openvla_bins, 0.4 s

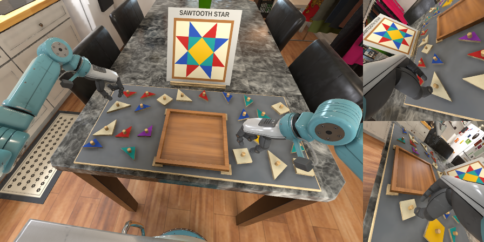R 199 76 496, 0 62 78, -74 -53 42, 11, tips 15 28 124, 15 63 125, 6 44 74. L -259 -98 637, 0 63 78, -89 36 -29, 10, tips 15 -28 124, 15 -63 125, 6 -43 74. Base. Camera 1418, 0 -62 -78

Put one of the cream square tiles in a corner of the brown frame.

127 133 130 128 128 128 23 128 128 128 128 128 128 128 128 129 129 134 130 128 128 128 15 128 127 128 128 129 128 128 128 129 128 128 128
